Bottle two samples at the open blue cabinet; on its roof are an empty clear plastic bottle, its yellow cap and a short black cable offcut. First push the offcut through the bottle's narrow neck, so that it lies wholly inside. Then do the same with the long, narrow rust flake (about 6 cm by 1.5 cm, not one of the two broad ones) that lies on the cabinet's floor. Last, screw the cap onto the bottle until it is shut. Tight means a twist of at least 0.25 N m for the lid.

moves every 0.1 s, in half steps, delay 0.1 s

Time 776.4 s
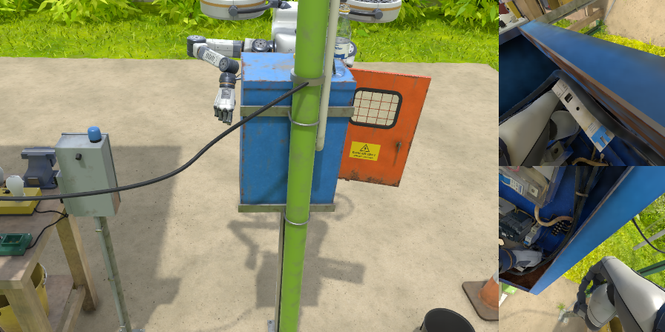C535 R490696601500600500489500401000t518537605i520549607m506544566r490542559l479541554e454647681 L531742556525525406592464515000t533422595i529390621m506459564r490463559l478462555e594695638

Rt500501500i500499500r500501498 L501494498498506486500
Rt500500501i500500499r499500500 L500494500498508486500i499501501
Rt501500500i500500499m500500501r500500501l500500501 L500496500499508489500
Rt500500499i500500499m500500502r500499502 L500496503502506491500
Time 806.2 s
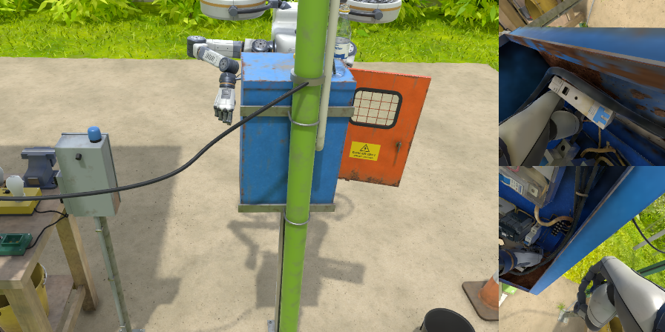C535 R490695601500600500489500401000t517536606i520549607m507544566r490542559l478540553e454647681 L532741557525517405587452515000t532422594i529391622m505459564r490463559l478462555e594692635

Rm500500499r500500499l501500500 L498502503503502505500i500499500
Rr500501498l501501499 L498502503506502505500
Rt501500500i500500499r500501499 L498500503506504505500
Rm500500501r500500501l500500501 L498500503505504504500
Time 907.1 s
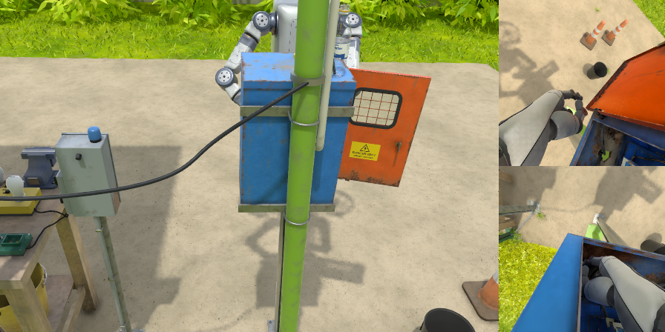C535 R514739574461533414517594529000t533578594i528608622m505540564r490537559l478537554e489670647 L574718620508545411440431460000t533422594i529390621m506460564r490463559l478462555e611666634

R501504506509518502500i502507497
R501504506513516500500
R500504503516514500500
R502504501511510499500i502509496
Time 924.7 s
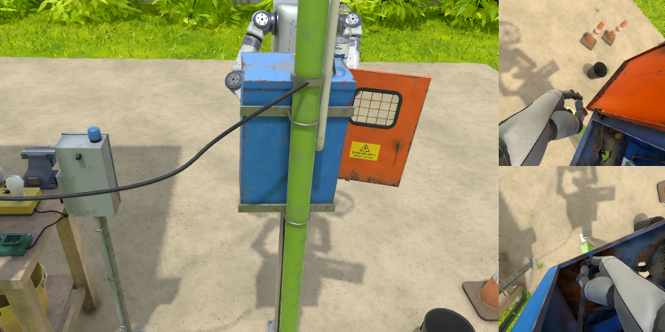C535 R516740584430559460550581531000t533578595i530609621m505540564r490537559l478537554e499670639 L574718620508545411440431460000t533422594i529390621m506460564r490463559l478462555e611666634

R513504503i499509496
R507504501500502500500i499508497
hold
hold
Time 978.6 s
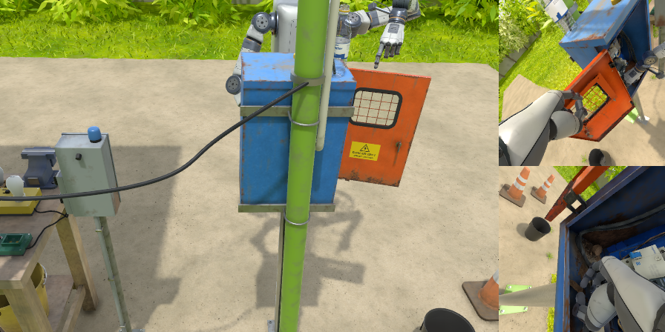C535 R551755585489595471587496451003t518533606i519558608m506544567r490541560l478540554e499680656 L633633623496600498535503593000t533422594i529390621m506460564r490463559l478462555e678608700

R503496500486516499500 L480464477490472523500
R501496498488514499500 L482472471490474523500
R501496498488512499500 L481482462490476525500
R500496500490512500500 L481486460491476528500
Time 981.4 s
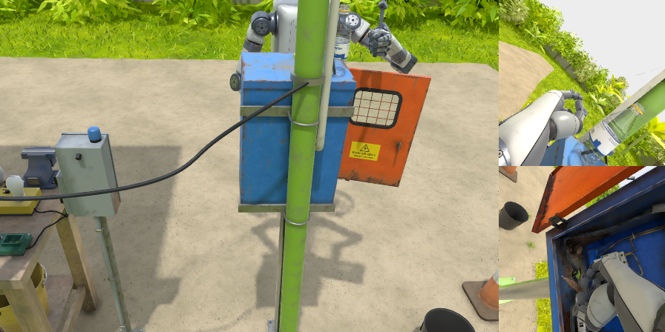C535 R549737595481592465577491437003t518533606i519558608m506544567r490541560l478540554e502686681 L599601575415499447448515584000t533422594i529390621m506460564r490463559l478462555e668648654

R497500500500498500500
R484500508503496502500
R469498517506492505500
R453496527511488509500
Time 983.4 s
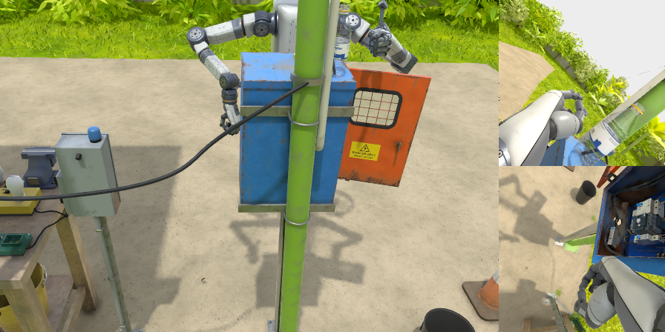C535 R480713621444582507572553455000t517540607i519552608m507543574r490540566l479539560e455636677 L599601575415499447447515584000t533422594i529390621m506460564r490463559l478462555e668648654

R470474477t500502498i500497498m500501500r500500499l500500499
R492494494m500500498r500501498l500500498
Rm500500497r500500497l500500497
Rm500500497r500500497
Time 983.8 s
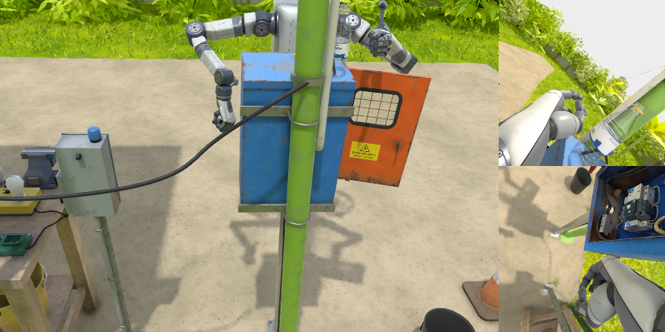C535 R477711619442581507570554454000t517540606i519551607m507543572r490541564l479539558e455632676 L599601575415499447447515584000t533422594i529390621m506460564r490463559l478462555e668648654

R500500500m500500497r500500497l501501498
Rr500501498 Lt500501502
Rm500500498l500501499 Lt499515515i498501501m500502511r500502504l501501501
Rl500500499 Lt494544530i495503502m499489540r500501528l502504514
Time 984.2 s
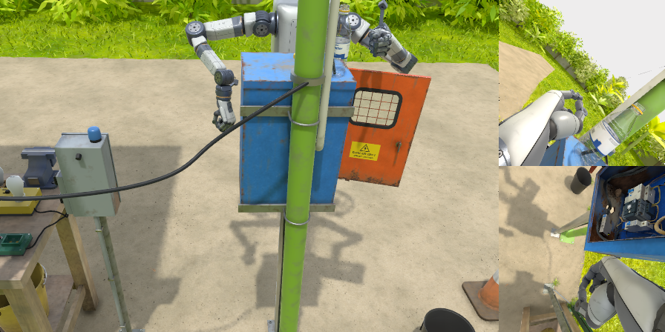C535 R477711619442581507570554454000t517540606i519551607m507543569r490541561l479540556e455632676 L599601575415499447447515584000t533429602i528390621m506462570r490464561l478463555e668648654

Rl500500499 Lt487571529i493504503m499459558r498479555l500495540
Lt486570516m498435548r497436557l495461552
Lt487551501m499443523r498435536l491431534
Lt493528496l496442511
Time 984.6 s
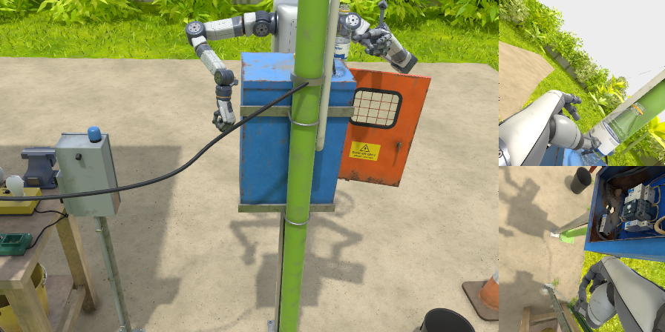C535 R477711619442581507570554454000t517540606i519551607m507544569r490541561l479540555e455632676 L599601575415499447447515584085t519500626i522393624m504406626r487415623l476431609e668648654

Lm500488499r500482498l496466494
Lr500490499l500488494
hold
L489500494t499496501i500505501m500505500r500504500l500502501
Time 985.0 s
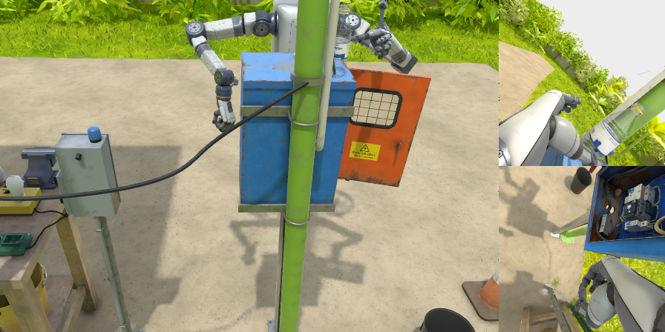C535 R477711619442581507570554454000t517540606i519551607m507544569r490541561l479540555e455632676 L599601575415499447447515584096t516512623i521394624m504394625r488394622l473398604e668648654

L469500481t499493501r500504500
L452498470500502500500i500506501m500505500r500504500
L446498465t500496501m500501500r500502500
L445498467500502500500t500492501i500505501m500502500
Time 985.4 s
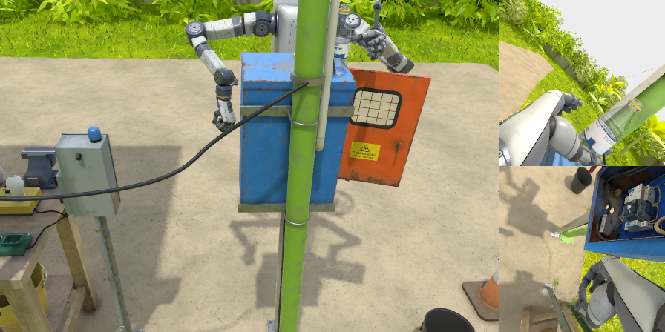C535 R477711619442581507570554454000t517540606i519551607m507544569r490541561l479540555e455632676 L588601568415500448449515584090t515505624i521401625m504399625r488400622l473402606e660651644

L446498468t500499500i500501500m500502500
L446498468500502500500t500501500
L446498468e454496461
L452500470
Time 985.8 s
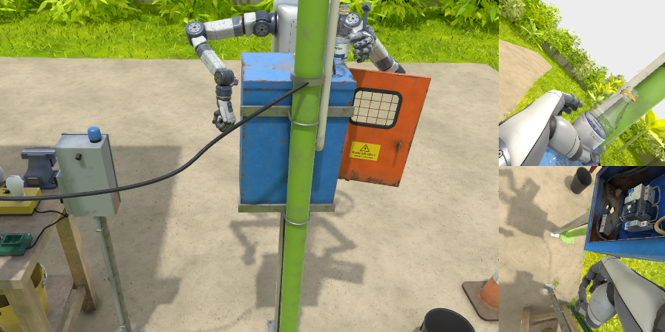C535 R477711619442581507570554454000t517540606i519551607m507544569r490541561l479540555e455632676 L578600562414500449450515585089t515505625i521402625m504401625r488400622l473402606e649651635

L460500476
L468500483500502500500
L475500486
L485500490
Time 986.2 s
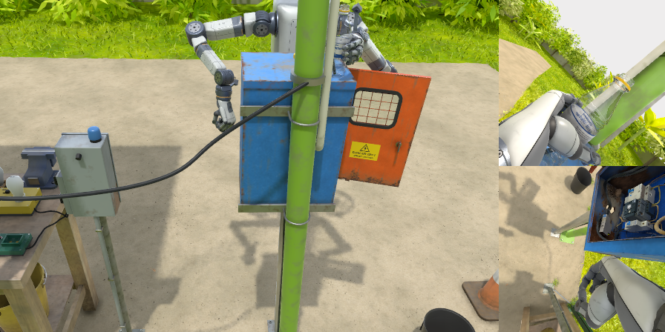C535 R477711619442581507570554454000t517540606i519551607m507544569r490541561l479540555e455632676 L570600557413499450450515586089t515505625i521401625m504401625r488401622l473402606e642651630

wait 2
L500500500
hold
Lt500496500i500505500m500505500r500504500l500505502
hold
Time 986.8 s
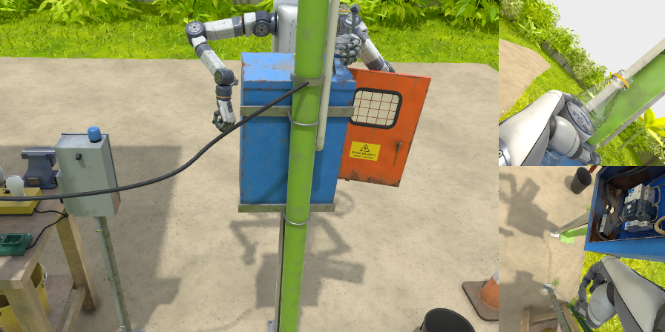C535 R477711619442581507570554454000t517540606i519551607m507544569r490541561l479540555e455632676 L569600557413500450450515585087t515504625i521402625m504402625r488401622l473403606e640651630

Li500505500m500505500r500504500l500505502
Lt500497499i500505500m500505500r500504500l499506501
Ri501499499 Lt500497500i500505500m500505500r500504500l499505501
Lt500496500i500505500m500505500r500504500l499503500
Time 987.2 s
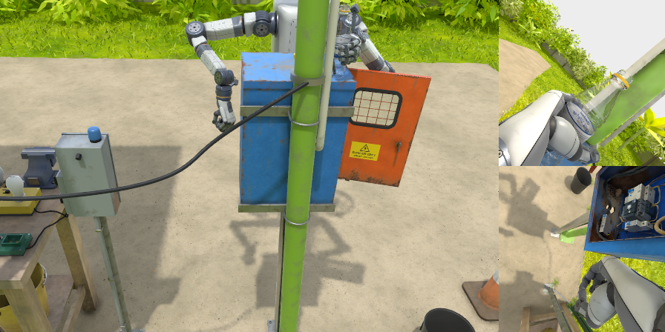C535 R477711619442581507570554454000t517540606i519551607m507544569r490541561l479540555e455632676 L569600557413499450450515585075t515499624i521410625m504409625r488407622l473415610e640651630

Lt500495500i500505500m500505500r500504500l499499499
Li500505500m500505500r500504500l499497498
Lt500496500i500505500m500505500r500504500l499497498
Lt500496500i500505500m500505500r500504500l499494498
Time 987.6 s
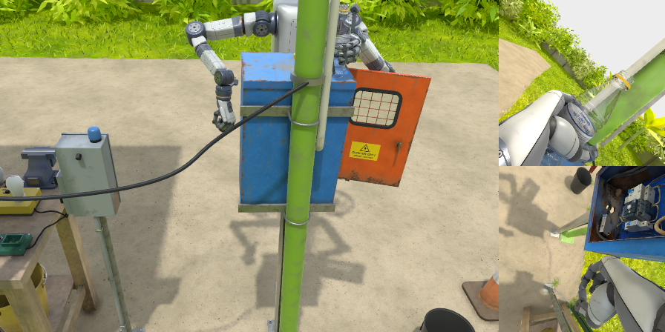C535 R477711619442581507570554454000t517540606i520552607m507543568r490541561l479540555e455632676 L569600557413500450450515585064t515495624i521416625m504415625r488412622l473418611e640651630

Lt500495500i500505500m500505500r500504500l499492498
Lt500501500i500505500m500505500r500504500
Li500505500m500505500r500505500
Li500505500m500505500r500505500l500498499
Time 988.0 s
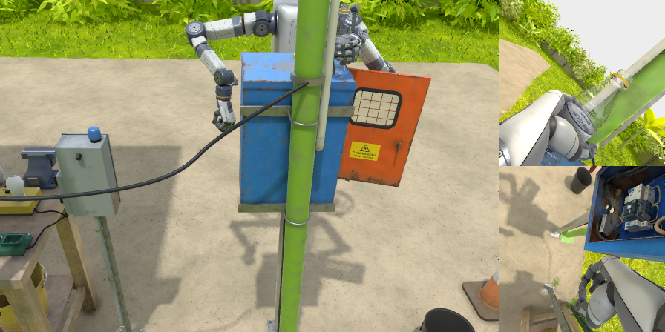C535 R477711619442581507570554454000t517540606i520552607m507543568r490541561l479540555e455632676 L569600557413500450450515585057t515493625i521422625m504421625r488417622l472410609e640651630

Li500505500m500505500r499505500
Li500505500m500505500r499505500
Li500505500m500505500r500505500
Ri500498499 Li500505500m500505500r500505500
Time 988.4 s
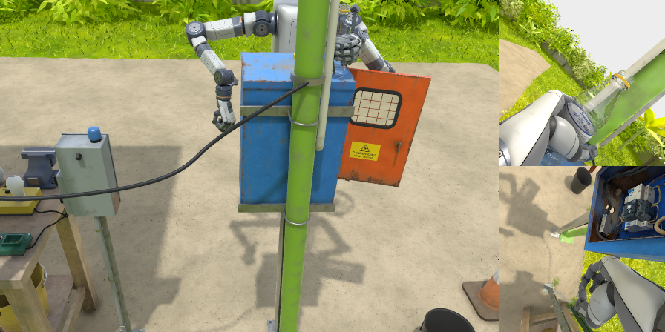C535 R477711619442581507570554454000t517540606i520552607m507543568r490541561l479540555e455632676 L569600557413500450450515585053t515495624i521427625m504426625r487422622l472410609e640651630

Li500505500m500505500r500506500
Li500502500m500505500r500506500
Li500499500m500505500r500506500
Lm500505500r500506500
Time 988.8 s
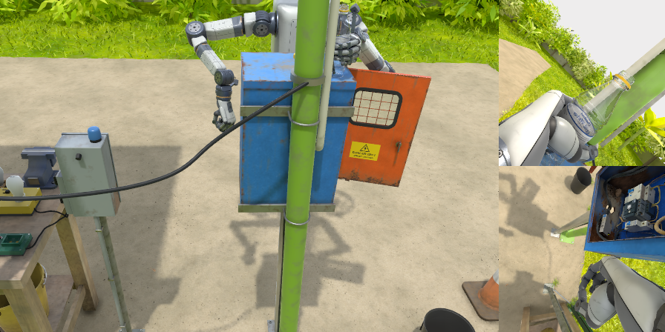C535 R477711619442581507570554454000t517540606i520551607m507543568r490541561l479540555e455632676 L569600557413500450450515585049t515495624i521431626m504433625r487430622l472410609e640651630

Lm500505500r500506500
Lm500505500r500506500
Lm500505500r500506500
Lm500505500r500506500
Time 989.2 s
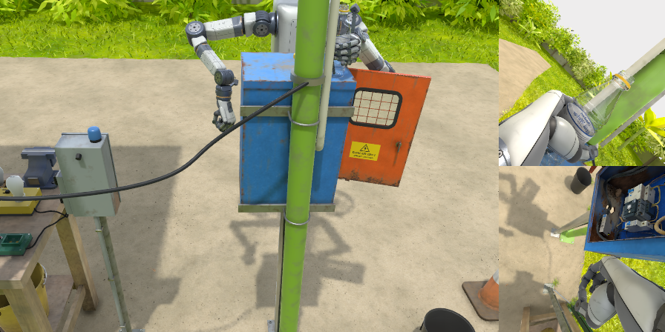C535 R477711619442581507570554454000t517540606i520551607m507543568r490541561l479540555e455632676 L569600557413500450450515585046t515495624i521429626m504439625r487437622l472410609e640651630

Lm500505500r500506500
Lm500505500r500506500
Lm500505500r500506500
Lm500505500r500506499
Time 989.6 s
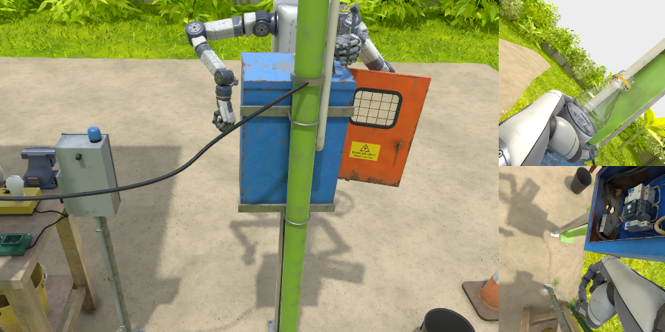C535 R477711619442581507570554454000t517540606i520551607m507543568r490541561l479540555e455632676 L569600557413499450450515585043t515495624i521429626m504445625r487444622l472410609e640651630

Lt500495500i500502500m500500499r500499499l500502501
Lt500488500i500505499m500501499
Lt501481499i500508498m500502498r500497500
Lt501483499i499509498m500504498r500501499l501500500
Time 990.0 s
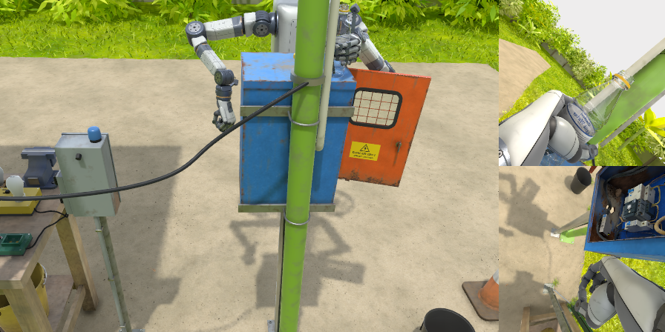C535 R477711619442581507570554454000t517540606i520551607m507543568r490541561l479540555e455632676 L569600557413499450450515585036t515490624i521432625m504446625r487444621l472411609e640651630

Lt501484498i499512498m500510497
Lm500510497
hold
Lt500487499
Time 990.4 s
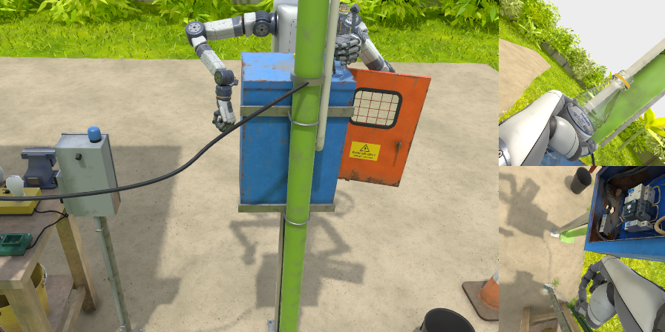C535 R477711619442581507570554454000t517540606i520551607m507543568r490541561l479540555e455632676 L569600557413499450450515585026t516484624i521437624m504450625r487445620l472411609e641651630

hold
hold
Re502514507
Re503520512
R499498502e501512511 L500498500
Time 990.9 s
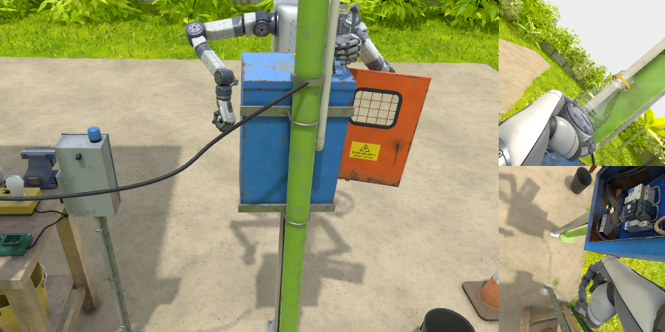C535 R477711619442581507571554454000t517540606i520551607m507543568r490541561l479540555e455635678 L569600557413499450450515585025t515484624i520438624m503450624r487445620l472411609e641651630

R496486502501500496500e496482505 L500484500
R497474500499498492500e495472506 L498468503499502502500
R497464500500498490500e499498524 L487454513499506502500
R498460503500498490500e504526536 L476452524500508500500
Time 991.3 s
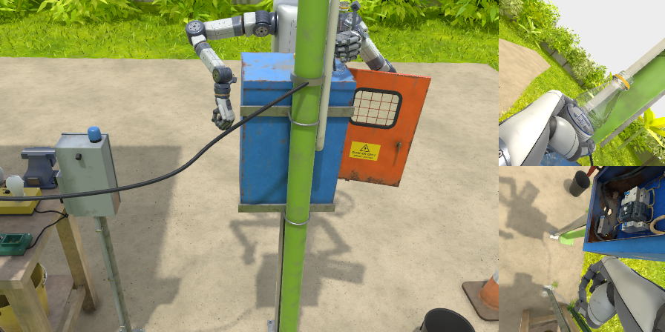C535 R477708619446584506573551455000t517540606i520551607m507543568r490541561l479540555e455633681 L569596558413499451451515586025t515484624i520438624m503450624r487445620l472411609e640647628

R495454503500496487500e508532539 L460466542500514500500
R493450502498496486500e508526532 L443488557500520500500
R493448502498496486500 L435500564500520500500
R498448503500494484500 L434502565500520500500e478502493
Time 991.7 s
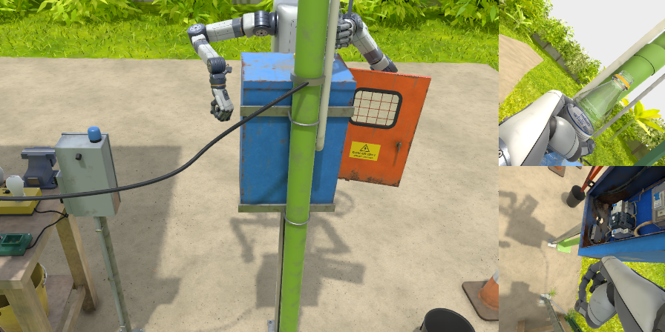C535 R477698619455589504580542456000t517540606i520551607m507543568r490541561l479540555e456639688 L558590568408499461462515591025t515484624i520438624m503450624r487445620l472411609e636645625

R497450500500494484500 L436502562500522500500e478500493
R497450500501496486500 L436502562500522500500e473502492
R496450502501496486500 L437504565502524501500e471502492
R496450502500496484500 L440506567500524500500e474504495
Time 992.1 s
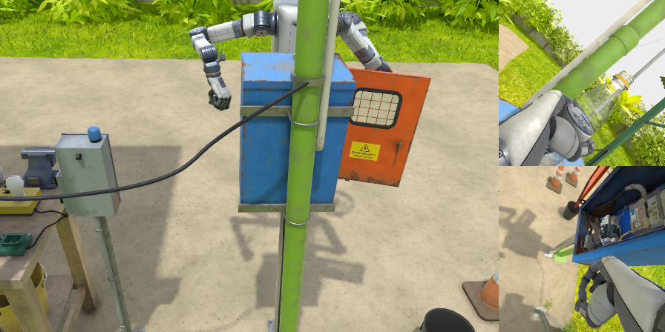C535 R477685620467595502586531460000t517540606i520551607m507543568r490541561l479540555e457641690 L542591585402499479479515597025t515484624i520438624m503450624r487445620l472411609e630646624

R499450502500496484500 L445506571500526500500t499487499i500505499e475504496
R499450502501496486500 L448508573500528500500e480502497
R497450500501496486500 L451508576499530502500e497490495
R497450500500494484500 L455510577500530500500e502484494
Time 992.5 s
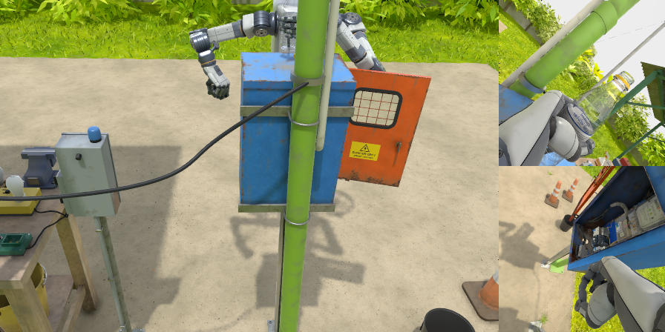C535 R477674620479598501591520463000t517540606i520551607m507543568r490541561l479540555e457641688 L530593602400499500500515599025t514484624i521438624m503450624r487445620l472411609e627646623

R498450503500494484500 L462514577500530500500e496498499
R498452503500496484500 L464514581500534500500e492506501
R497458500501496486500 L467518581500534500500e490510503
R497460500501496488500 L468522579500534500500e490512503
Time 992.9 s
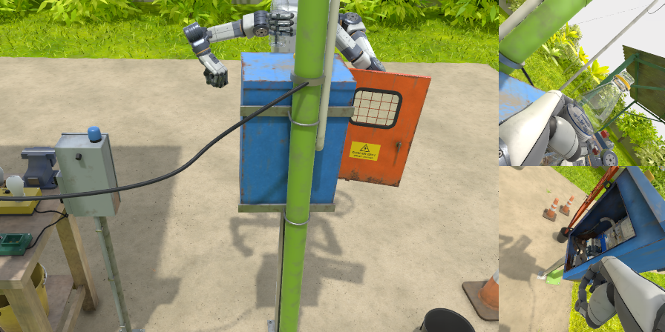C535 R477665620489599500594510466000t517540606i520551607m507543568r490541561l479540555e456639686 L523596618402499521521515597026t514484624i521438624m503450624r487445620l472411609e625646623

R499464502500498490500 L471536573500534500500e494520508
R500468500500498490500 L474552566500532500500t502487499e503528512
R500472500500496490500 L482568549500526500500
R500476500499498492500 L489582534500522500500
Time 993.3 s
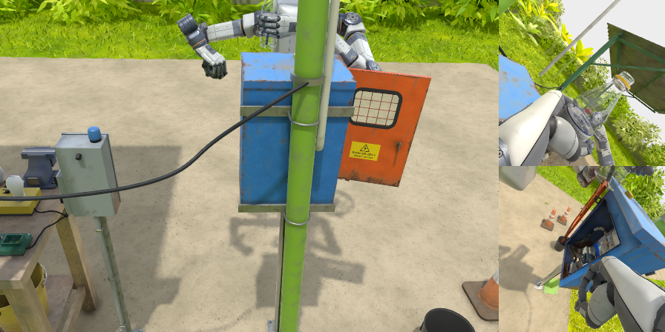C535 R477657620497600500595503468000t517540606i520551607m507543568r490541561l479540555e455636684 L517605635410499544543515589026t514484624i521438624m503450624r487445620l472411609e625653626

R499486502 L492590519498518499500
L495594509498514499500
R500500500 L496594502500510500500
L496596499500508500500
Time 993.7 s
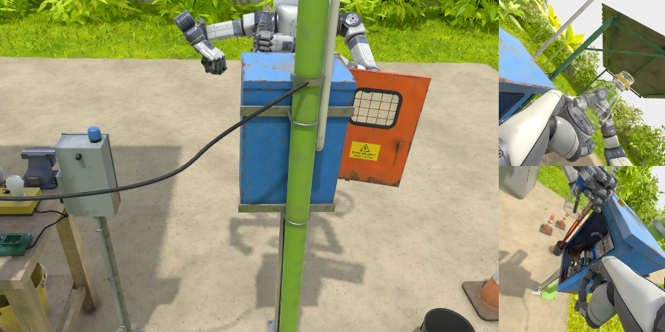C535 R477654621500600500595500469000t517540606i520551607m507543568r490541561l479540555e455636684 L516625639416499555554515583026t514484624i521438624m503450624r487445620l472411609e631660632

L496594499498506499500
R498500499500498500500 L495594496498504499500
L493592492
R500500500 L492592491
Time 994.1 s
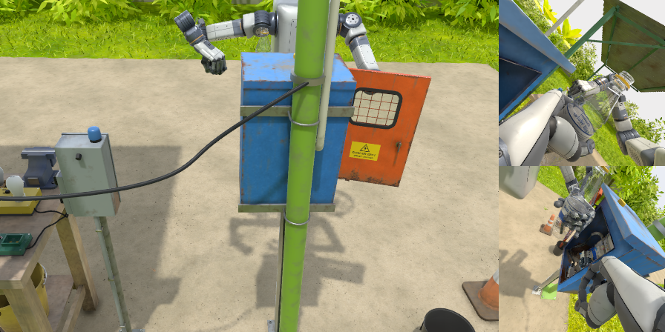C535 R477654620500600500595500469000t517540606i520551607m507543568r490541561l479540555e455636683 L515646638418499558557515581026t514484624i521438624m503450624r487445620l472411609e634663635

L492592491
L491594488501498498500
L491592485
L491592485498496499500e477528520
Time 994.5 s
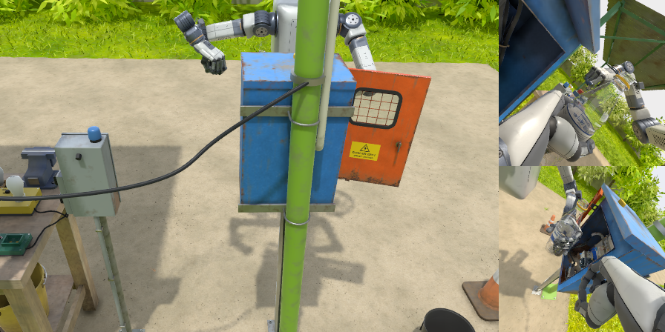C535 R477654621500600500595500469000t517540606i520551607m507543568r490541561l479540555e455636683 L513667635418499557556514581026t514484624i521438624m503450624r487445620l472411609e631667637

L490592487498496499500e472532523
L491592488500496500500e468526518
L493588487500496500500
L493582487501496498500
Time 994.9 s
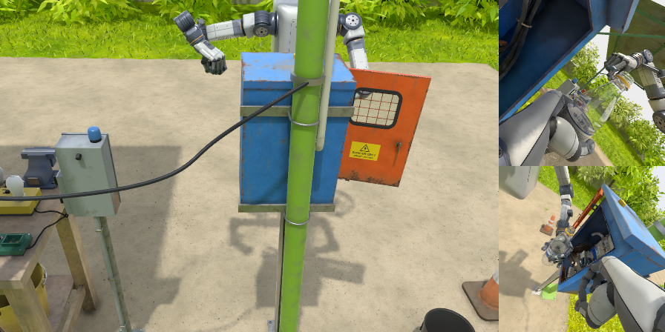C535 R477654621500600500595500469000t517540606i520551607m507543568r490541561l479540555e455636683 L511687632416499555554515583026t514484624i521438624m503450624r487445620l472411609e624673642

L493572489500496497500
L496556492
L498532496
L498510499
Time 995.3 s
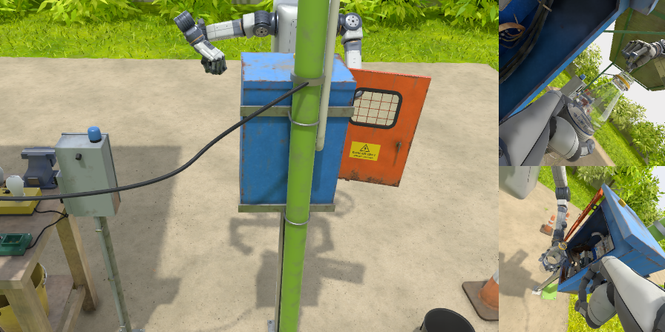C535 R477654621500600500595500469000t517540606i520551607m507543568r490541561l479540555e455636683 L510701629415500553553515584026t514484624i521438624m503450624r487445620l472411609e617675644

hold
hold
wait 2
L500500497
hold
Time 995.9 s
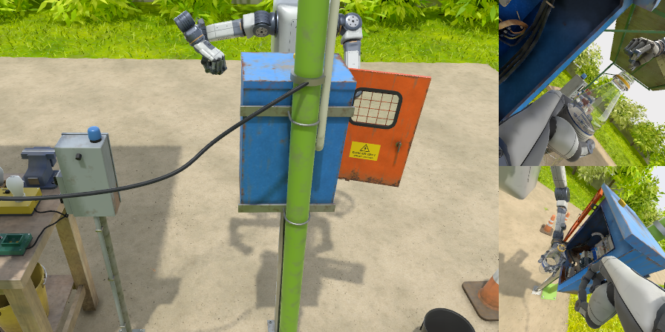C535 R477654621500600500595500469000t517540606i520551607m507543568r490541561l479540555e455636683 L510701629415500553552515584026t514484624i521438624m503450624r487445620l472411609e617675644

hold
L500498500502500501500
hold
Rt501501500i500499500 L500500500
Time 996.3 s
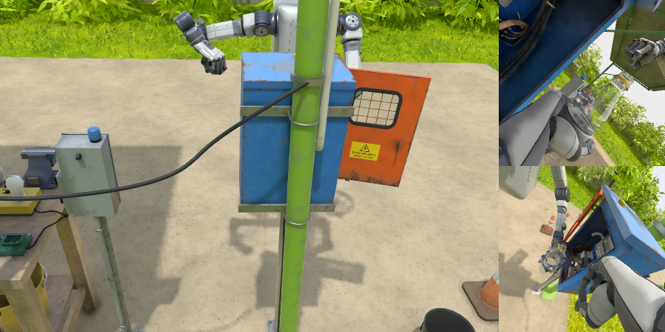C535 R477654621500600500595500469000t517540606i520551607m507543568r490541561l479540555e455636683 L510701629415499553552515584026t514484624i521438624m503450624r487445620l472411609e617675644

Rt501498504i499503506m499500503
Rt500488512i498519516m499499518
Rt498466519i498539519m498521546r500500502l500500501
Rt497458515i503547511m499546553l500500502
Rt499464506i505533501m501556537r500501503
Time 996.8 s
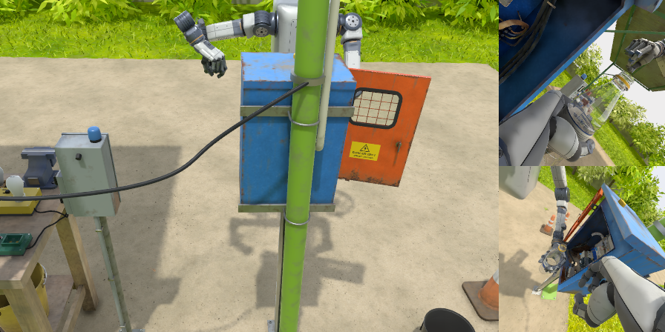C535 R477654621500600500595500469030t517519622i517580627m505549601r490541562l478540555e455636683 L510701629415499553552514584026t514484624i521438624m503450624r487445620l472411609e617675644

Rt499480499i506515497r500500502l500500502
Rt500489497i503507498m501520500r500500502l500500502
Rm500512499
Rr500499501
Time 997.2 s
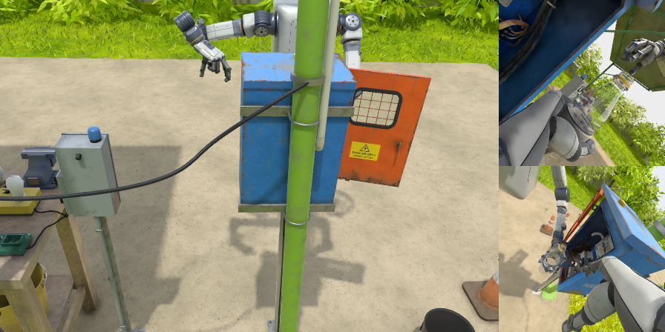C535 R477654621500600500595500469096t515490624i523602626m506599625r490541564l478540558e455636683 L510701629415499553552514584026t514484624i521438624m503450624r487445620l472411609e617675644

Rr500499501
Rl501499501
Rr500500501
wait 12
Lt500487498m501505498
hold
